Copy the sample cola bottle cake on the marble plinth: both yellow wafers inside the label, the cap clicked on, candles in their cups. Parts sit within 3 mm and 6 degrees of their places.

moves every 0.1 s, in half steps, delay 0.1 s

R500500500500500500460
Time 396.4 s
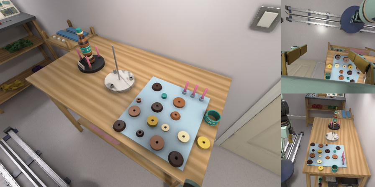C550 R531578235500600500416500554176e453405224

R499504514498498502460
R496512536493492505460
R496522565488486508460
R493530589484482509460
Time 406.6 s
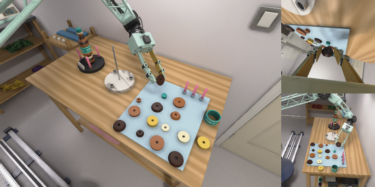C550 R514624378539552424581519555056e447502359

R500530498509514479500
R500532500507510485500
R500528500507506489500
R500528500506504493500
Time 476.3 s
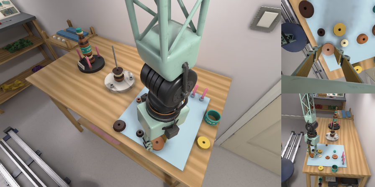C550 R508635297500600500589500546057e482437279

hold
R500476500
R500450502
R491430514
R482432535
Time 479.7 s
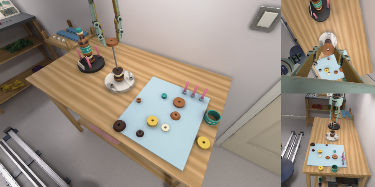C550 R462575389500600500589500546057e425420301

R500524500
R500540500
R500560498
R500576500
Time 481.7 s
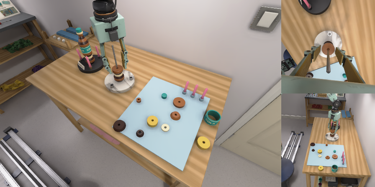C550 R462614389500600500589500546070e433437320

hold
R510488482
R524478458
R538476431
R549486417
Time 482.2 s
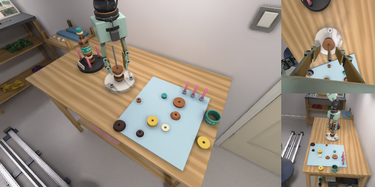C550 R465611383500600500589500546070e434435317

R558504406
R562516405
R562526407
R562526407
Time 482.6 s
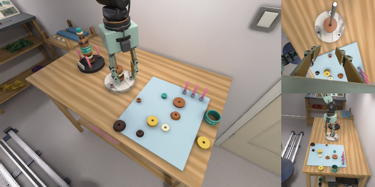C550 R477612364500600501589500546070e442430307

R562526405
R562526405
R562526407
R562526407
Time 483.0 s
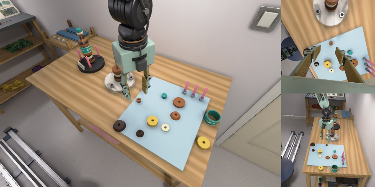C550 R491618341499600501589500546070e456430297

R561526409
R558524413
R546520430
R531514452
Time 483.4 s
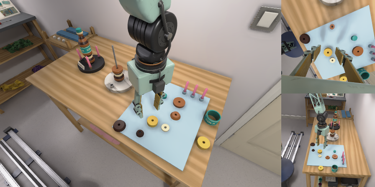C550 R503623324499600502589500546070e467432289

R516508475
hold
hold
hold
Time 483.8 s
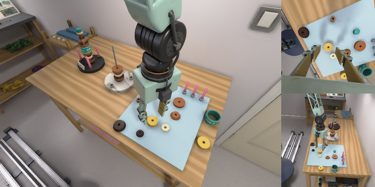C550 R505624320499600501589500546070e469432287

hold
hold
R500516500500500500490
R500532502
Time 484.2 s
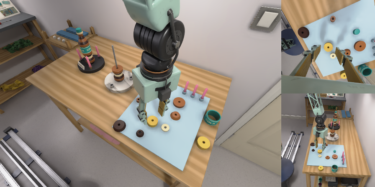C550 R505625320500600500589500546070e470433288

R502542502
R500538502
R500532500
R500522500
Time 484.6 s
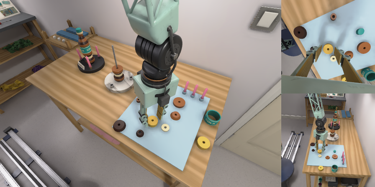C550 R505633321500600500589500546060e474438293

R500510500
hold
hold
hold
R500500500500500500482
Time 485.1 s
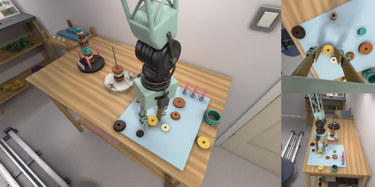C550 R505635321500600500589500546060e475439293

hold
hold
hold
hold
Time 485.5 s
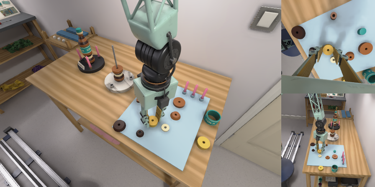C550 R505635321500600500589500546047e475439293

hold
R500500500500500500492
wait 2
R500478500
R500454502
R492432510
R484428525
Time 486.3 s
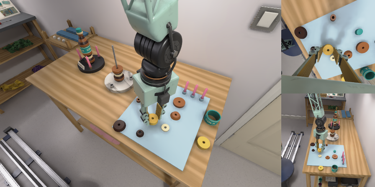C550 R505626322500600501589499546047e470433289

R470428544
R459434563
R453438572
R453438572
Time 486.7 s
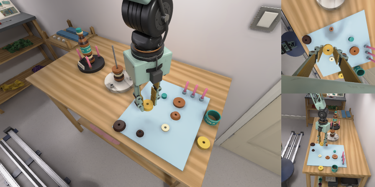C550 R497612333501600499589499546047e456425289

R453436572
R453438572
R453436572
R453436572
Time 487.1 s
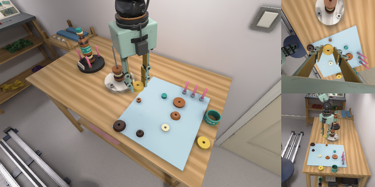C550 R488598348501600499589499546047e444420290

R453436572
R453436572
R455438572
R455440572
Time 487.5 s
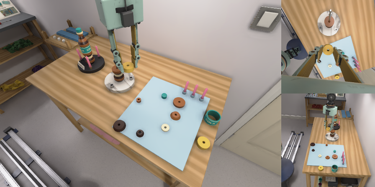C550 R479586361501600499589499546047e436418291

R453442574
R450448577
R450466579
R450486579
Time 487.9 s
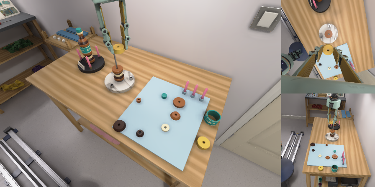C550 R468573379501600499589500546047e427417295

R459504565
R472510545
R487508524
hold
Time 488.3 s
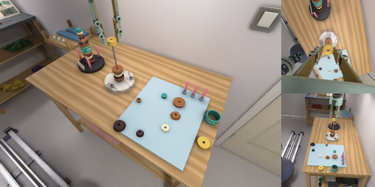C550 R462574389500600499589500546047e424420301

R500500500
hold
hold
R500508500
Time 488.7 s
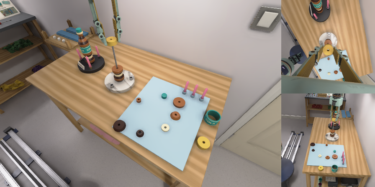C550 R462574389500600500589500546047e425420301

R500518500
R500526500
R500532500
R500552500
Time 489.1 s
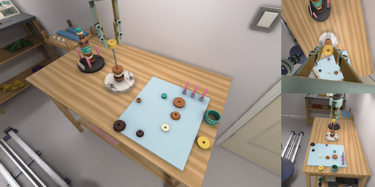C550 R462579389500600500589500546047e426422303

R500578500
R500594500
R500598498
R500590498
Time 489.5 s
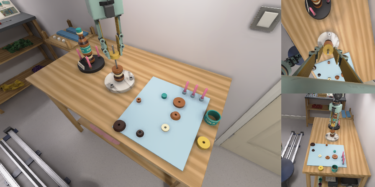C550 R462597389499600499589501546047e430430312

R500574500
R500552500
R500532500
hold
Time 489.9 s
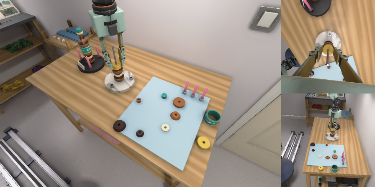C550 R462609389500600500589500546047e432435318

R500502500
hold
hold
R500500500500500500513
hold
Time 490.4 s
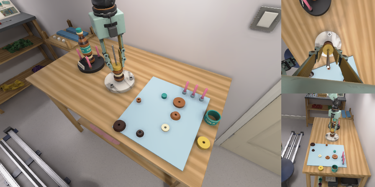C550 R462610389500600500589500546047e432435318

hold
hold
hold
hold
R508488483
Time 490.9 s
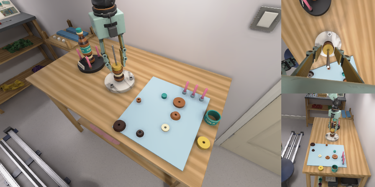C550 R462610389500600500589500546060e432435318

R520476464
R538470441500498500500
R553476430500496500500
R566492423500492500500
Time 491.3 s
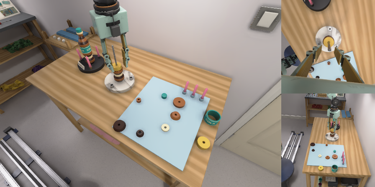C550 R467605380500600501588499547060e434431312

R574508424498488500500
R578520427496486499500
R578522427496488499500
R578522425498488500500
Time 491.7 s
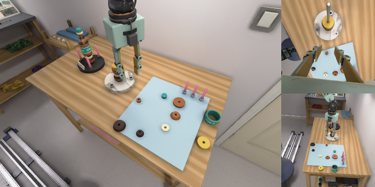C550 R485607362499600501583500555060e446429302

R578522425498486498500
R578522425498486498500
R576520427497488497500
R580520428497488497500
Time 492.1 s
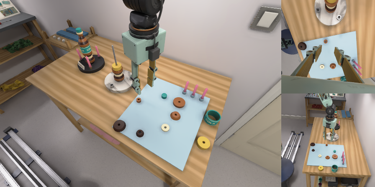C550 R501612347499600501577500563060e458430295

R580520428497488497500
R578520425498488498500
R578522427498486498500
R578520427498486498500
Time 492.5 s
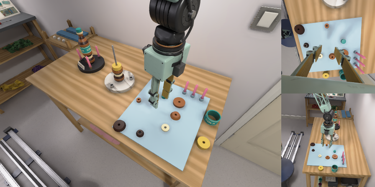C550 R515616333499600501572500569060e467432290

R580520428497488495500
R580520428497488495500
R578522427497488497500
R580522426498486498500
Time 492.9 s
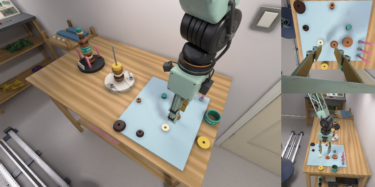C550 R532620318499600501565500576060e479435281

R580520428498486498500
R575520429499488496500
R570520434497490495500
R557514447497492497500
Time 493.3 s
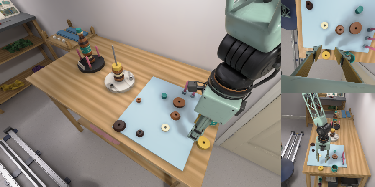C550 R550625301499600501556500583060e493441270

R541510464497494497500
R520506482
hold
R500500500498500498500
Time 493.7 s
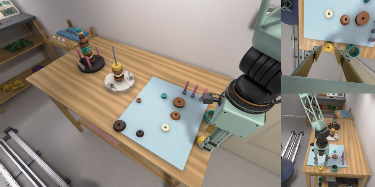C550 R555626296499600500554500584060e497443267

hold
hold
hold
R500516502
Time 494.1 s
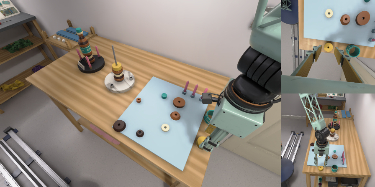C550 R555626296500600500554500584060e496443267

R502532502
R502544502
R500540500
R500532500
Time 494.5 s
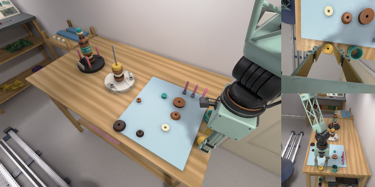C550 R555633296499600500554501584060e499447269

R500520500
R500510500
hold
hold
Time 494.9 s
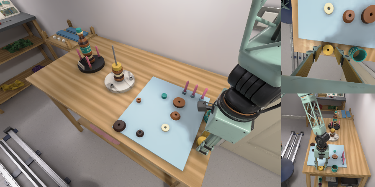C550 R555637296500600500554500584060e502450270

hold
R500500500500500500482
hold
hold
hold
